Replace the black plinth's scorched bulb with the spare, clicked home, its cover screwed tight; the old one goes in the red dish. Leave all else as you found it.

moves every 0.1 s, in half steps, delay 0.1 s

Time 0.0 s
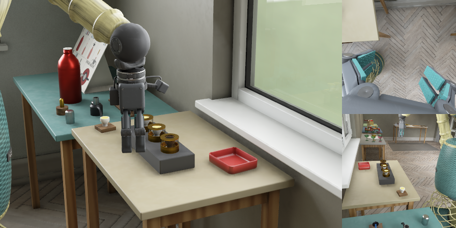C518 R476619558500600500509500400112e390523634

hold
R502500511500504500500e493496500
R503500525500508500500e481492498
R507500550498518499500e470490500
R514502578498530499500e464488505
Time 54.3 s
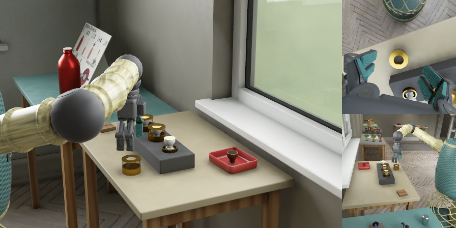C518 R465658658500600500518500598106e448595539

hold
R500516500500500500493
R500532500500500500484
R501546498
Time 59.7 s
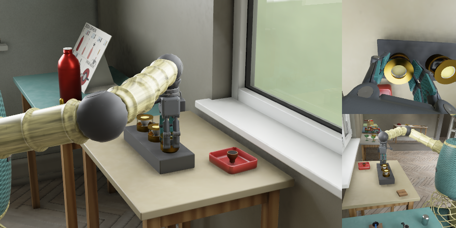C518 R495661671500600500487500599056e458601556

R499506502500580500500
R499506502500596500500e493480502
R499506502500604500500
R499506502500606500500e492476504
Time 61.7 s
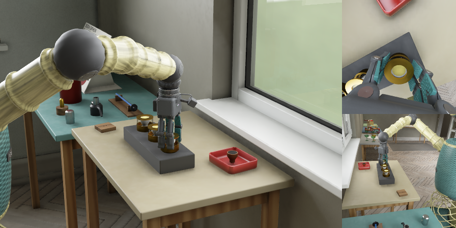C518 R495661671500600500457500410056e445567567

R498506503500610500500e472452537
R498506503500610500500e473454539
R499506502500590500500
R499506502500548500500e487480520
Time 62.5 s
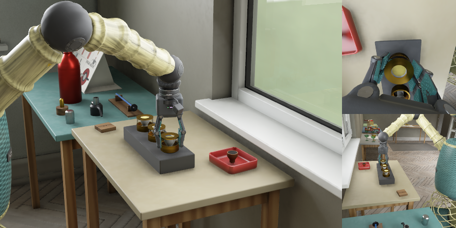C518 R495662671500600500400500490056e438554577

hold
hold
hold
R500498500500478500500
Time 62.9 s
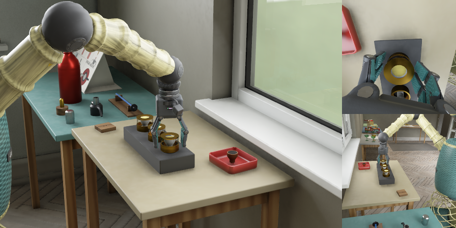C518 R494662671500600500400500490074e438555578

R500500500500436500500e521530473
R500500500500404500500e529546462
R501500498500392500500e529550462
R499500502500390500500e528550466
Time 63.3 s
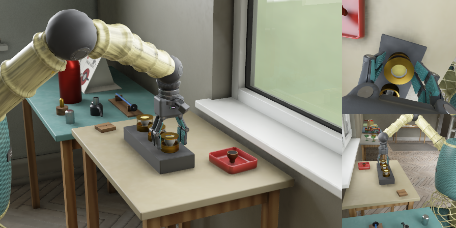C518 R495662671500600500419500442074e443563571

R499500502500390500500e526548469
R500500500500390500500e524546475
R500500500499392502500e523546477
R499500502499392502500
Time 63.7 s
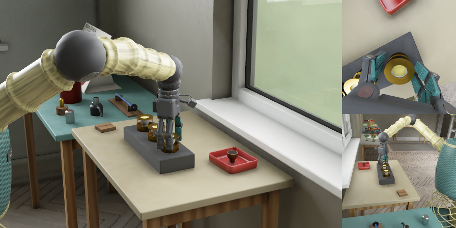C518 R495662671500600500478500402074e447570566

R500500500500394500500e519542482
R500498500500396500500
R500500500500396500500e515538486
R499500502500396500500e515540486
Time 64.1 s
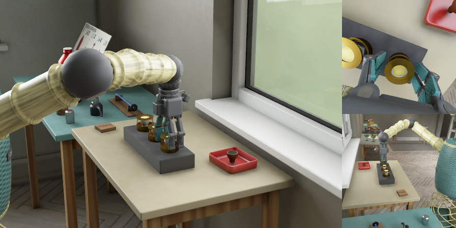C518 R495662671500600500563500422074e452581561

R500500500500394500500e516540489
R500500500500396500500e513534490
R499500502500396500500e513534492
R499498502500396500500
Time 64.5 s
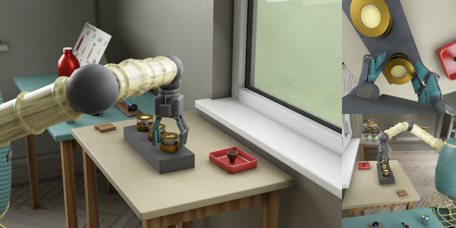C518 R495662671500600500598500481074e454587559

R500500500499396502500e510530493
R500500500497396500500e512534494
R500500500500396500500
R499498502500396500500e509530494
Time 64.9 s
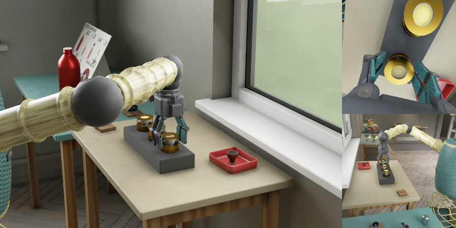C518 R495662671500600500583500556074e456594558

R499498502500396500500
R500500500500398500500e508526496
R500500500500426500500
R500500500500468500500
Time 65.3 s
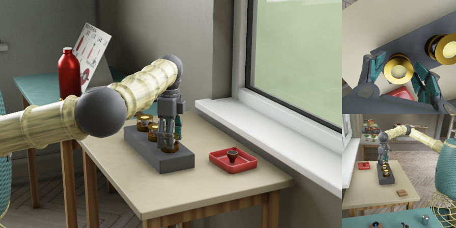C518 R495661671500600500512500599074e458601556

hold
R499500502500502500460
R499500502500502500460
R500500500500500500460
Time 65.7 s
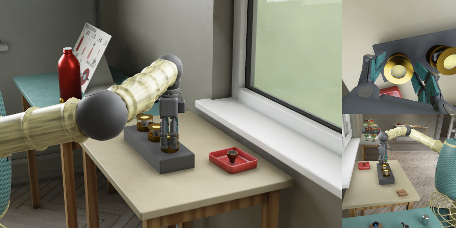C518 R495661671500600500505500600071e458601556

R500500500500500500460
R499500502500502500490
R499500502500532500490e499496502
R499500502500574500490
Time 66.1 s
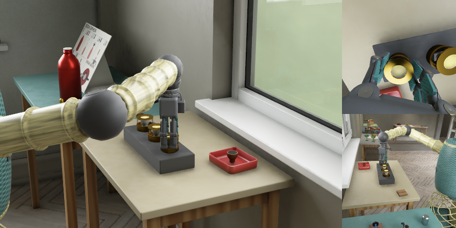C518 R495661671500600500509500600057e458600556

R499500502500598500500e493478502
R499500502500602500500
R499502502500602500500e492474504
R499502502501604498500e490474503
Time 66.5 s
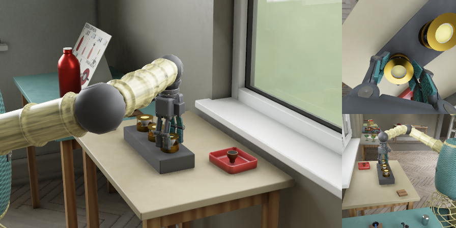C518 R495661671500600500565500576057e457596557

R499502502501604498500e491472506
R499502502501604498500e490470507
R499502502500604497500e490470507
R499502502500604497500
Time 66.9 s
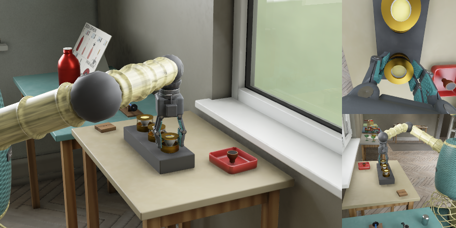C518 R495662671500600500600500507057e455590559

R497502500500604497500e486464509
R497502500500606497500
R497502500498604499500e485462514
R497502500498604499500e486466515
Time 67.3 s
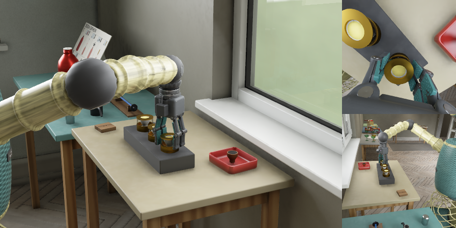C518 R495662671500600501575500434057e452582561

R496502502498604499500
R496502502498606499500e483458522
R496502502498608499500
R498502503500610500500e481456525
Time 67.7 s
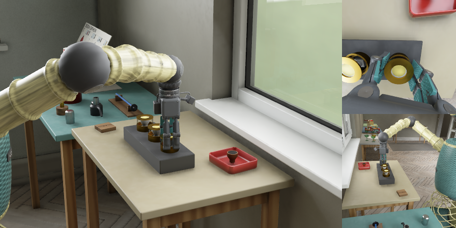C518 R495662671500600501505500400057e449574564

R498504503500610500500
R498504503500610500500e477456530
R498504503500610500500
R498504503500608500500e475454536
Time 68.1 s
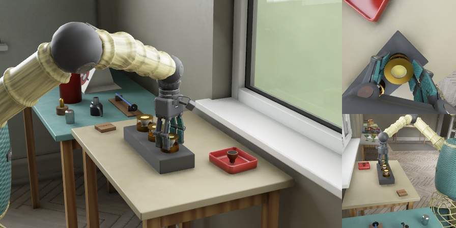C518 R495662671500600500430500429057e444564570

R498504503500600500500
R498504503500564500500e483472525
hold
hold
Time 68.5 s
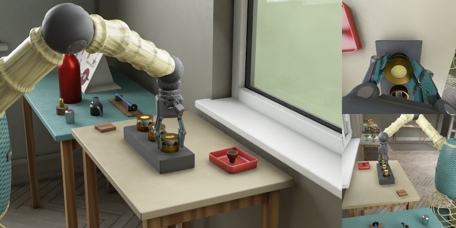C518 R495662671500600500401500489057e439555576

R498502503500500500500
hold
hold
R498502503500498500517
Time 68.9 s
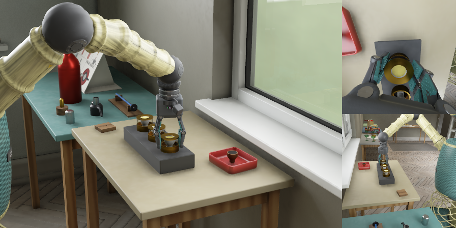C518 R495662671500600500400500491057e438555577

hold
hold
hold
R500500500500492500500
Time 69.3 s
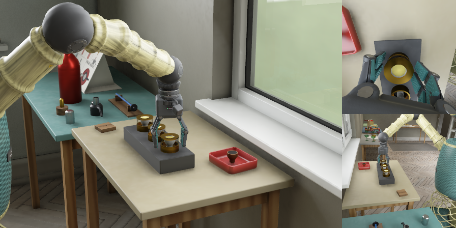C518 R494662671500600500400500490074e439555577

R502500501500454500500e515522481
R502500501500414500500e525542467
R501500498500396500500e528548463
R498500499500394500500e527548465
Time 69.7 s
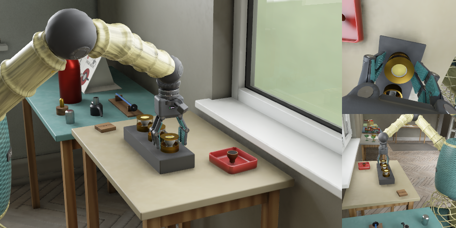C518 R495662671500600500409500458074e441560573

R499500502500394500500e526548469
R499500502499394502500e524546475
R500500500499394502500e521544476
R499500502500394500500e520542480
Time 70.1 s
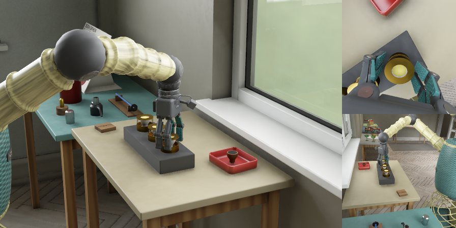C518 R494662671500600500467500405074e447570566

R499500502500394500500e519542482
R500500500500394500500
R500500500500392500500e516540485
R499500502499394502500e518542486
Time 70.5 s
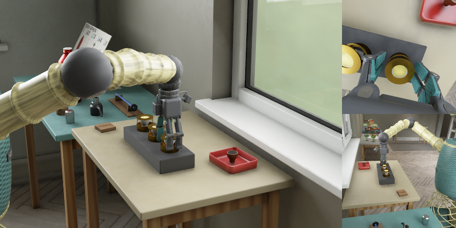C518 R495662671500600500546500411074e451579562

R500500500499394502500
R500500500500394500500e513534490
R499498502500392500500e513538490
R500500500500394500500
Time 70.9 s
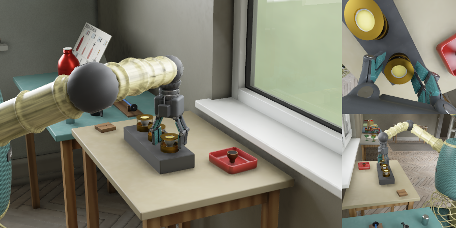C518 R494662671500600500596500471074e454587559

R500500500500396500500e510532493
R500498500500402500500
R500502500500436500500e508520496
hold
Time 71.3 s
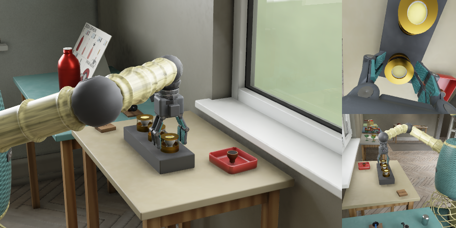C518 R495662671500600500588500547074e456594558

hold
R500500500500500500460
R500500500500500500460
R499500502500500500460
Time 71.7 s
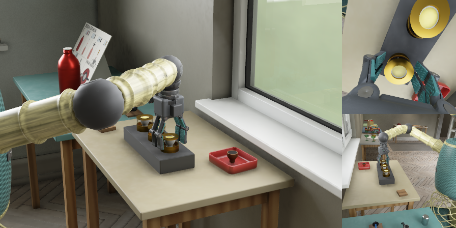C518 R495662671500600500583500556074e457595557

R499498502500500500460
R499500502500506500490
R499500502500538500490e496490505
R499500502500578500490e494480505
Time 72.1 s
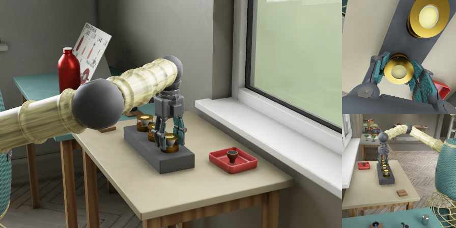C518 R495662671500600500584500555057e456594557

R499500502500598500500
R499500502500602500500e491470508
R499500502500600500500
R499500502500600500500e488470509
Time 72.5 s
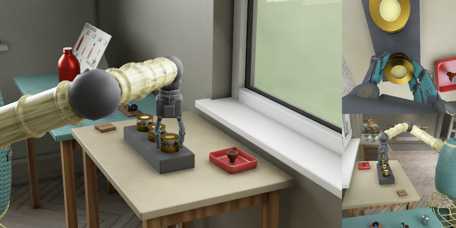C518 R495662671500600500600500492056e455589559

R499500502500602500500
R499500502500600500500e486466512
R499502502500602500500e487468510
R499502502500602500500e488466513
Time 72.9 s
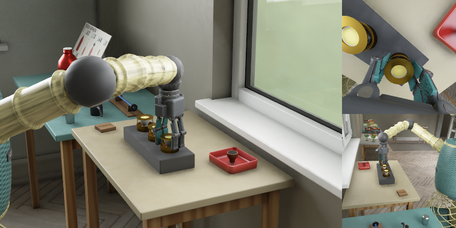C518 R495662671500600500559500419056e451580562

R499502502500600500500e485464516
R499502502498600499500e482462517
R499502502498600499500
R499502502500602500500e480458523
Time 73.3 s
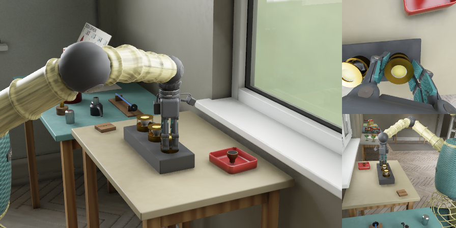C518 R495662671500600500497500400056e449574564

R498502503500602500500e480460523
R499502502498600499500e481460525
R499502502498590499500
R499502502500578500500e481466525
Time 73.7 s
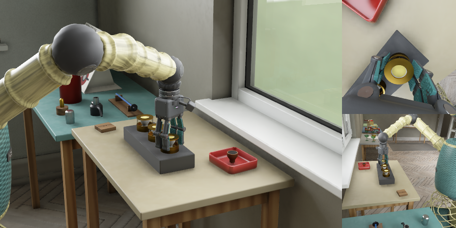C518 R495662671500600500423500437056e443563571

R499502502501564498500
R499502502500550500490e488478516
R499500502500532500490
R499500502500514500490
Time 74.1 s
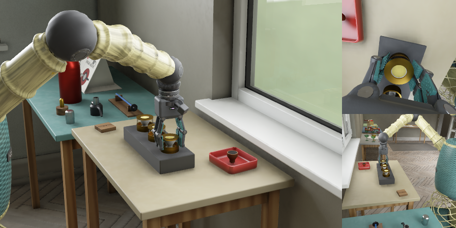C518 R495663671500600500404500471057e441558574

hold
hold
R499500502500504500500
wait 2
R499500502500504500524
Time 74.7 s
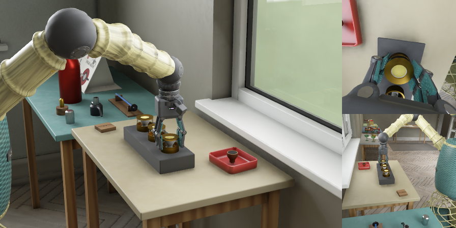C518 R495663671500600500403500474056e440558575

hold
hold
hold
R500494500
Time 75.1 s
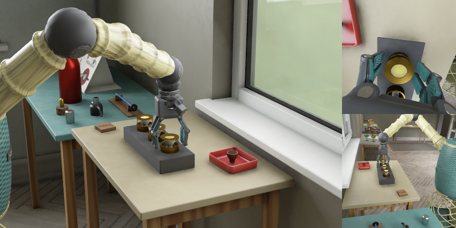C518 R494663671500600500403500475080e440558575

R500484500
R500468500e492494491
R499446502e486488489
R499430502500500500508e479480491
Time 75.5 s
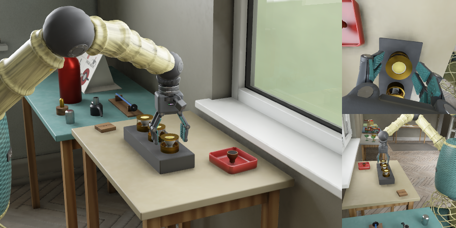C518 R494658671500600500403500476080e439557574

R499420502e476476492
R500426500500500500521e479478494
R500438500e482482497
R499452502500500500513e486488499
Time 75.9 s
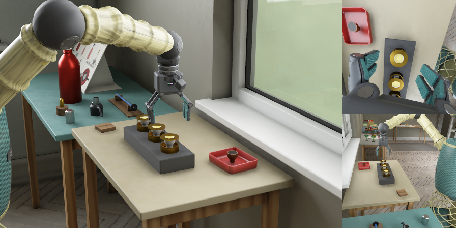C518 R494642671500600500403501476102e434552572

R499468502e490492500
R500480500e494494501
R500492500
hold
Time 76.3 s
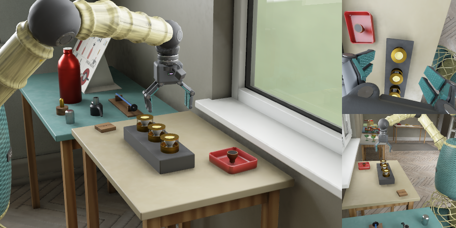C518 R494635671500600500403500476112e432550572

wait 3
R501500498
hold
R500500500
hold
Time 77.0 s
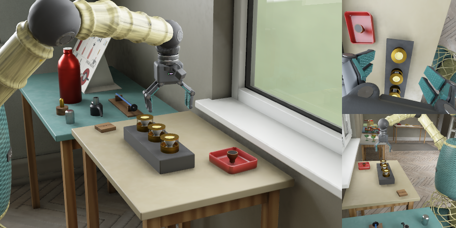C518 R494635671500600500403500476112e432550572

hold
hold
hold
hold
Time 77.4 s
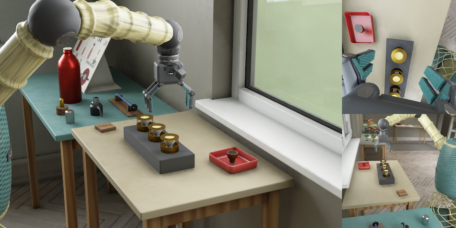C518 R494635671500600500403500476112e432550572

hold
hold
hold
hold
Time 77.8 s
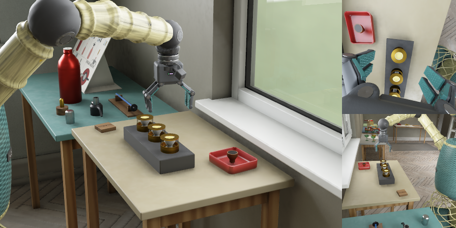C518 R494635671500600500403500476112e432550572

done
